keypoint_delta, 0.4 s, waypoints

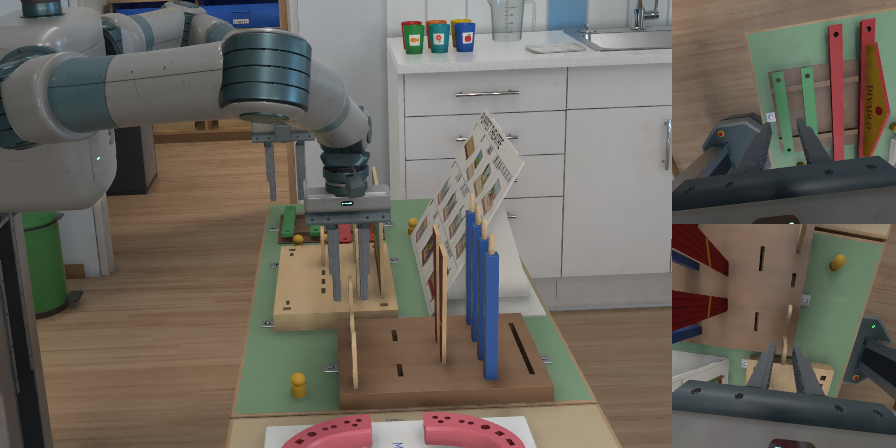R -1 598 1486, 0 100 0, -100 0 -1, 30. L -127 606 2068, 0 100 0, 100 0 1, 46. Base. Camera 660, -1 31 95, 100 4 0

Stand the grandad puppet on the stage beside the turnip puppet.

R500518500499501500499501500 L500500500 B500500500
